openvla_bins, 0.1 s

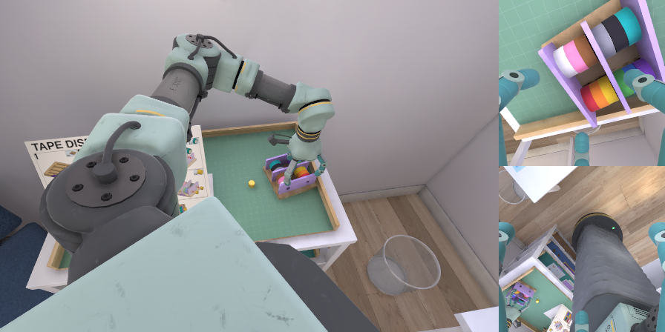R 448 199 21, 0 62 78, -84 42 -34, 142, tips 0 -82 147, 71 41 147, -71 41 147. L 152 13 730, 0 63 78, -35 -73 59, 97, tips 0 56 147, 49 -28 147, -49 -28 147. Base. Head 51 51. Camera 685, 0 -62 -78

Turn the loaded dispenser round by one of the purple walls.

128 128 128 128 128 128 255 128 128 128 128 128 128 128 128 128 128 130 131 128 128 128 179 128 128 128 128 128 128 128 128 128 128 128 128 128 128
